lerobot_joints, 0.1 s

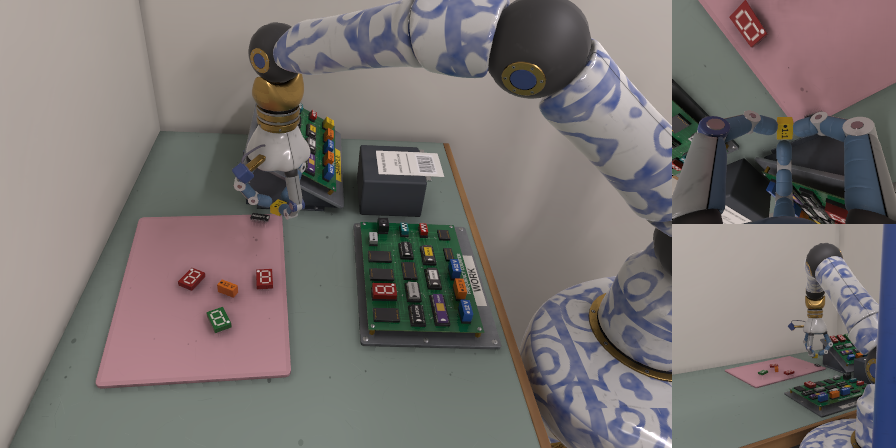R joints 2 46 -33 72 25 68 22, 585 -202 67, 0 0 -100, 52 -85 0, 22, tips 0 -17 133, 15 11 131, -18 11 133. Torso joints 483. Base. Camera 534 484 594, -5 -78 -63, -100 1 6
{"j1.pos": 2.3, "j2.pos": 45.9, "j3.pos": -32.8, "j4.pos": 72.4, "j5.pos": 24.6, "j6.pos": 68.4, "j7.pos": 22.5, "grip.pos": 15, "thumb_x.pos": 0.0, "thumb_y.pos": -16.7, "thumb_z.pos": 133.3, "index_x.pos": 15.0, "index_y.pos": 11.2, "index_z.pos": 131.2, "middle_x.pos": -18.1, "middle_y.pos": 10.8, "middle_z.pos": 132.6, "t1.pos": 483.0, "forward.pos": 0.0, "left.pos": 0.0, "turn_left.pos": 0.0}

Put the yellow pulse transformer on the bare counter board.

{"j1.pos": 0.6, "j2.pos": 37.2, "j3.pos": -33.2, "j4.pos": 84.8, "j5.pos": 21.4, "j6.pos": 63.9, "j7.pos": 15.3, "grip.pos": 5, "thumb_x.pos": 0.0, "thumb_y.pos": -13.4, "thumb_z.pos": 131.3, "index_x.pos": 13.4, "index_y.pos": 7.8, "index_z.pos": 130.1, "middle_x.pos": -18.2, "middle_y.pos": 10.9, "middle_z.pos": 132.5, "t1.pos": 483.0, "forward.pos": 0.0, "left.pos": 0.2, "turn_left.pos": 0.0}
